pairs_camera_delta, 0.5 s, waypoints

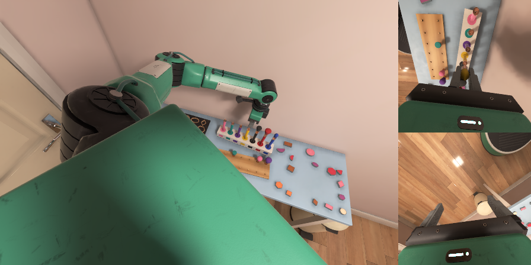R 624 575 351, 0 54 84, -62 -66 43, 110. L 255 -45 837, -1 54 84, 42 -76 49, 19. Base. Head 52 57. Camera 863, 0 -54 -84

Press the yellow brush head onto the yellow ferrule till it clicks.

R: position x=+0 y=+0 z=+0 rotation rx=-0.1 ry=+0.0 rz=+0.0 | L: position x=+1 y=+14 z=+24 grip=-18 | base forward=+0 left=+0 turn_left=+0.0 | head pan=-0.2 tilt=+0.0
